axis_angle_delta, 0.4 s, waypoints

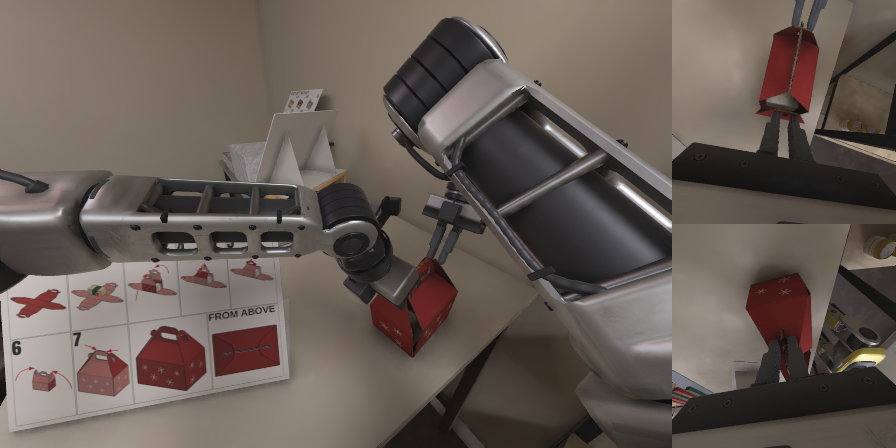R 399 -375 161, -14 38 -92, -94 -33 1, 12. L 347 -223 163, 17 -50 -85, -95 -33 0, 13. Base. Head -22 29. Camera 124 -34 447, 81 -33 -48, -38 -93 0

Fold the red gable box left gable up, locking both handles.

right position: 0.0 0.0 0.0
left position: 0.8 -2.0 0.5; rotation: -0.95 -0.30 0.01 3.4
base: 0.0 0.0 0.0
